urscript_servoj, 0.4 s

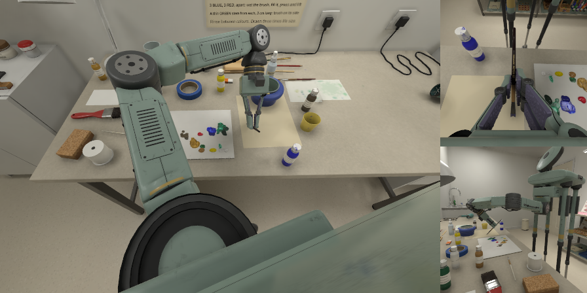R joints -11 100 96 88 43 106 117, 541 -259 87, -64 20 -74, 29 96 0, 8. Torso joints 568. Base. Head -20 57. Camera 221 -24 534, 51 -19 -84, -34 -94 0
servoj([-0.1911, 1.7439, 1.6695, 1.5413, 0.7474, 1.8517, 2.0408])
rq_move(239)
set_torso([0.568])
set_base([0.000, 0.000, 0.0000])
set_head([-0.3514, 0.9979])

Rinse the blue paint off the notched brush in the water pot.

servoj([-0.1906, 1.7213, 1.6839, 1.5436, 0.7703, 1.8382, 2.0474])
rq_move(255)
